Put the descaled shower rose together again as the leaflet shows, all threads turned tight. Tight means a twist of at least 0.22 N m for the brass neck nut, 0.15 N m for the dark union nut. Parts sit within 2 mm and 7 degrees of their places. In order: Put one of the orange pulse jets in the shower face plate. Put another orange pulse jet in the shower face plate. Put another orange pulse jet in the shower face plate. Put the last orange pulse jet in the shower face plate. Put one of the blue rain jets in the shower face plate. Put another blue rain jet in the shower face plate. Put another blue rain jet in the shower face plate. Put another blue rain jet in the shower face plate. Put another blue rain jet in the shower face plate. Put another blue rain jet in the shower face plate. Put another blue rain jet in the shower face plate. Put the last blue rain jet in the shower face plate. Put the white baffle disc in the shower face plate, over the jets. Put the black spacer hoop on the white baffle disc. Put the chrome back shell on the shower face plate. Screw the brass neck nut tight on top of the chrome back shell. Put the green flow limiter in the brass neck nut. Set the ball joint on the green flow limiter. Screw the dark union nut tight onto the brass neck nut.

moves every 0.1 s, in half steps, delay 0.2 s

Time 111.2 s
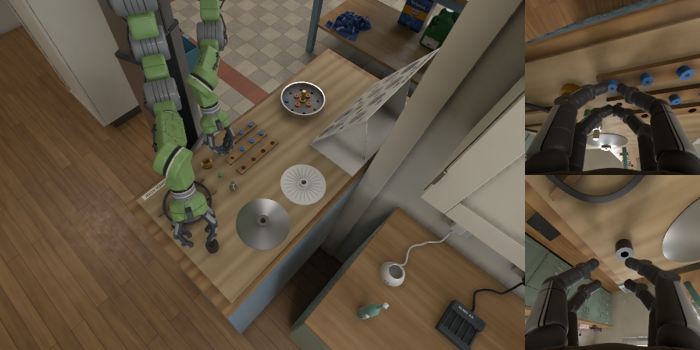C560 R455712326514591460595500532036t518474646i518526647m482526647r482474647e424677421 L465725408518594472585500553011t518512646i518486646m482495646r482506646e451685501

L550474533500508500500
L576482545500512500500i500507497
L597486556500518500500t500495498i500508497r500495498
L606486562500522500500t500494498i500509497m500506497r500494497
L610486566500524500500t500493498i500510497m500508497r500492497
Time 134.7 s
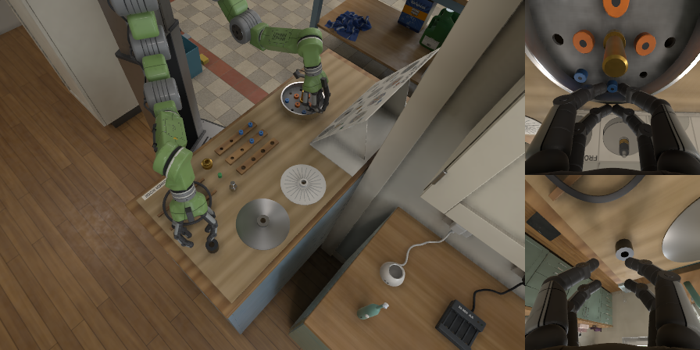C560 R455712326514591460595500532036t518474646i518526647m482526647r482474647e423677421 L551726456525594477568500574014t519514647i518484647m482492647r482507647e481690522

Lt500506500i500493500m500489500r500512500
L499496504t500504500i500495500m500489500
L499486504i500498500
L498474502i500501500r500504500
L490462497
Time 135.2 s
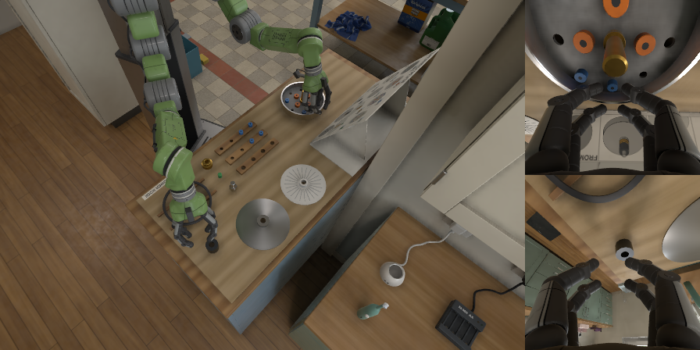C560 R455712326514591460595500532036t518474646i518526647m482526647r482474647e423677421 L551725456525594477568500574026t519520647i518478647m482482646r482518647e481690522

L476460486500498500500m500499500
L448472468500494500500
L422486450500490500500
L402496439500484500500
L391498432500482500500
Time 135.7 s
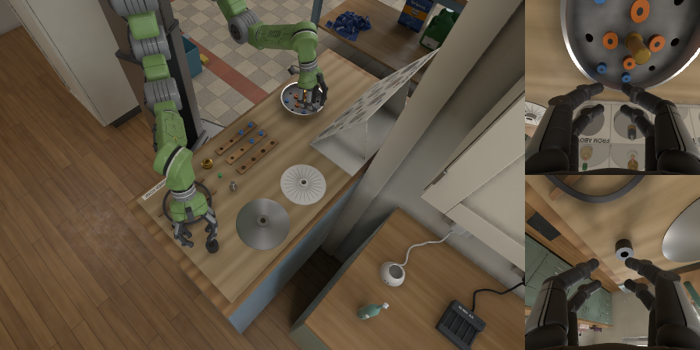C560 R455712326514591460595500532036t518474646i518526647m482526647r482474647e423677421 L543718451526594478565500576025t519520647i518479646m482480647r482520647e480688519

L387498429500480500500
L387498429500478502500
L387500429500478502500
L389500429498480500500
L398502437498484500500
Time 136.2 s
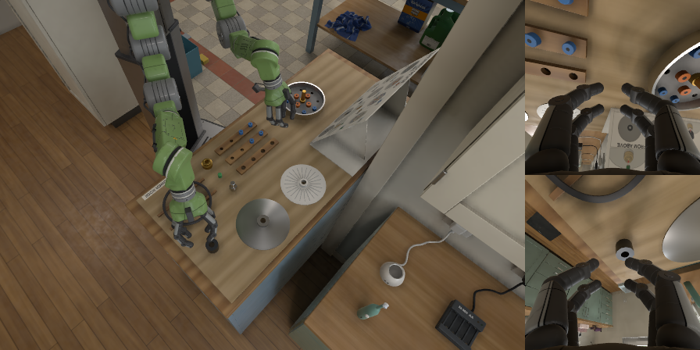C560 R455712326514591460595500532036t518474646i518526647m482526647r482474647e423677421 L515717433530594483550500586025t519520647i518479646m482480647r482520647e469688511

L413508447500488502500
L442520467500492502500
L470528484
L488522496
hold
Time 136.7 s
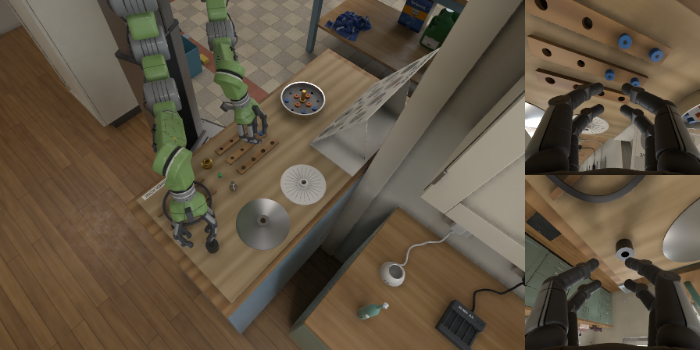C560 R455712325514591460595500532036t518474646i518526647m482526647r482474647e424677421 L493721419532594487539499592025t519520647i518479646m482480647r482520647e460684500

hold
hold
L500508502
L502518502
L501518504
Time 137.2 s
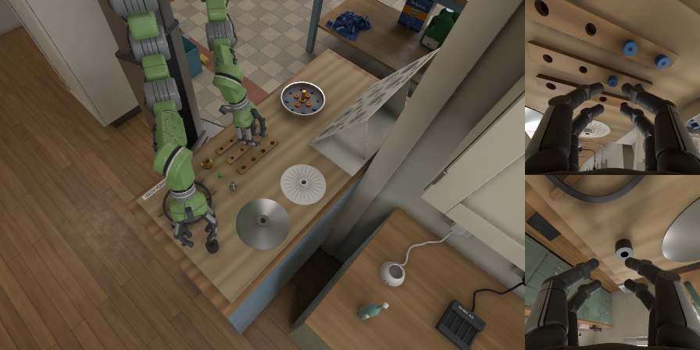C560 R455712326514591460595500532036t518474646i518526647m482526647r482474647e424677421 L492723418531594487540500592025t519520647i518479646m482480647r482520647e459684500

L499510504
hold
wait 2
Lt500494500i500505500m500505500r500495500
hold
Lt500494500m500505500r500495500
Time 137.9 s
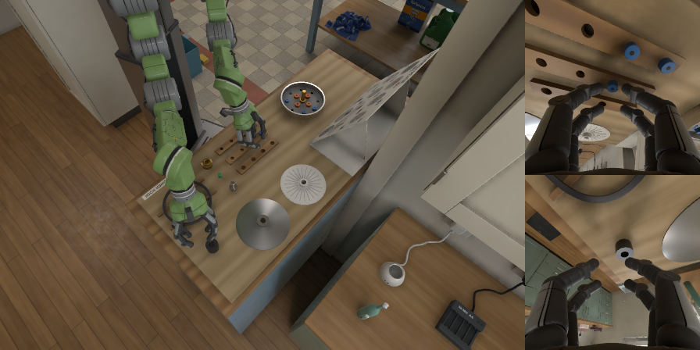C560 R455712326514591460595500532036t518474646i518526647m482526647r482474647e424677421 L493726418531594487540500592025t518520647i518479646m482480647r482520647e459685501

Lt500494500i500505500m500505500r500495500
Lt500494500i500505500m500505500r500495500
Lt500499499i500501500m500505500r500495500
Li500500499m500505500r500495500
Lm500505500r500495500
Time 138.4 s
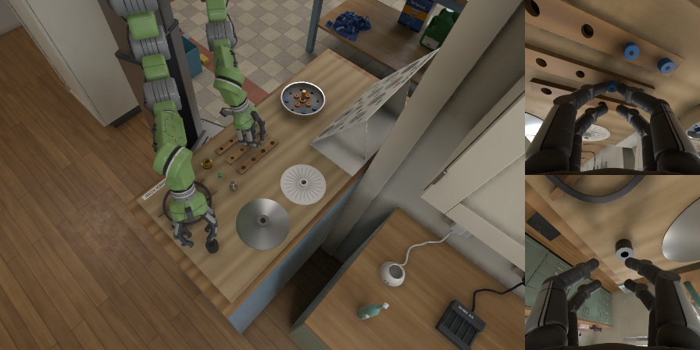C560 R455712326514591460595500532036t518474646i518526647m482526647r482474647e424677421 L493726418531594487540500592013t518513648i518484647m482487647r482513647e459685501

Lm500505500r500495500
Lm500501499r500499499
L499498504t500496498i500506498m500505497r500495497
L500496502t500493497i500511496m500510495r500490495
L500492502t500491496i500514495m500512494r500488494
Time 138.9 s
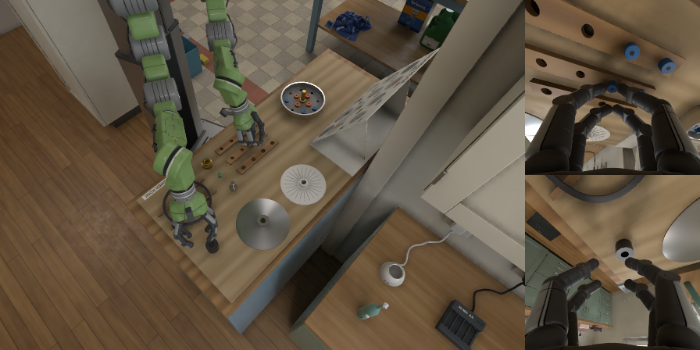C560 R455712326514591460595500532036t518474646i518526647m482526647r482474647e424677421 L493726418531594487540500592014t518514646i518484646m482493647r482507647e459685501

L500488502t500494498i500508497m500507497r500493497
L497486504t500497500i500504499m500503499r500497499
L498484502
L500480502t500496499
L501476504r500496498
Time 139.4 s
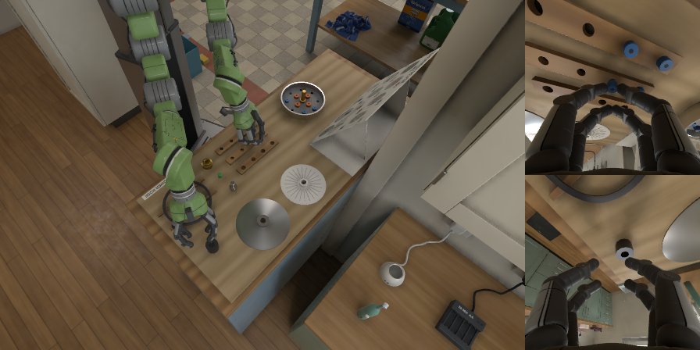C560 R455712325514591460595500532036t518474646i518526647m482526647r482474647e424677421 L493725418531594487540500592012t518513646i518486646m482494646r482506646e459685501

L508472511500498500500
L521470519500496500500
L543476537500492500500
L563482554500488500500
L583486571500484498500
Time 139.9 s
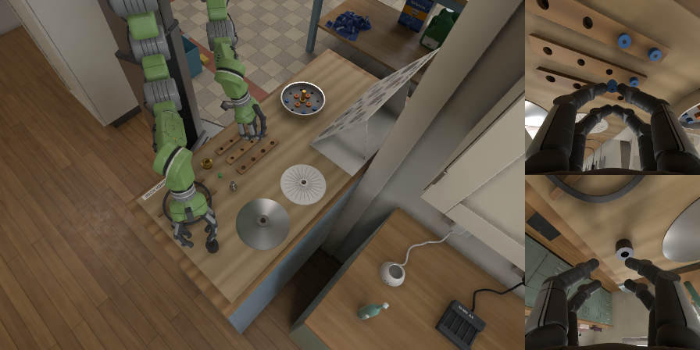C560 R455712325514591460595500532036t518474646i518526647m482526647r482474647e424677421 L495718420531594487538500592012t518513647i518485646m482493646r482506646e460684501

L592486576500482498500i500507498m500505498r500495498
L594486580500478500500t500495498i500508497m500507497r500493497
L594486580500476500500t500494497i500509496m500508496r500492496
L594484578502476498500i500508497m500506497r500493497
L594486578502476498500i500509497m500508497r500492497
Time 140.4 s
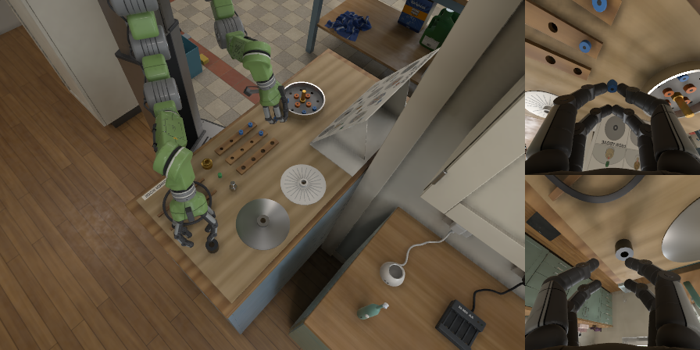C560 R455712326514591460595500532036t518474646i518526647m482526647r482474647e424677421 L516715437533594491525501597012t518513647i518485646m482494646r482506646e468686509

L594484578500478500500t500497499i500504499m500503499r500496499
L594486578500478500500i500505498m500504498r500496498
L586486573500482498500m500504498r500496498
L577488566500486498500i500505498
L559490551500490498500t500495498i500506498m500505498r500495498
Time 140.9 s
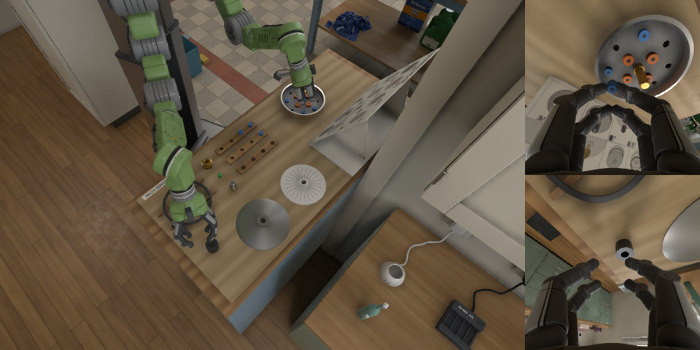C560 R455712326514591460595500532036t518474646i518526647m482526647r482474647e423677421 L541711458534594498504500600012t518513646i518485646m482493646r482506646e478685515

L541492536502494500500t500496499i500505499m500504499r500496499
L519494519
L505496509500498498500r500496498
Lm500504498
hold
